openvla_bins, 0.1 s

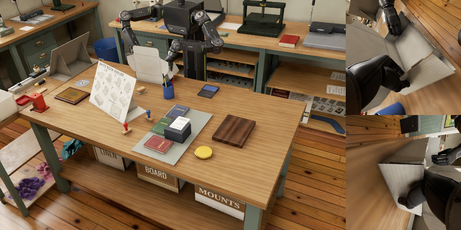R -247 -332 2436, -27 96 -1, 89 25 -39, 5, tips 7 25 103, 17 43 104, 4 43 104, -11 48 101, -23 44 91. L -25 -336 2282, 21 93 29, 93 -10 -35, 0, tips 10 -26 104, 16 -36 103, 4 -40 103, -11 -43 103, -23 -48 93. Base. Camera 1155, -7 -81 -58

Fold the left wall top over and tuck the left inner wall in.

128 128 128 128 128 128 0 128 128 128 128 128 128 128 128 128 128 128 128 128 128 128 134 131 127 129 122 133 0 126 137 130 129 126 129 128 128 128 128 126 129 128 126 128 128 128 128
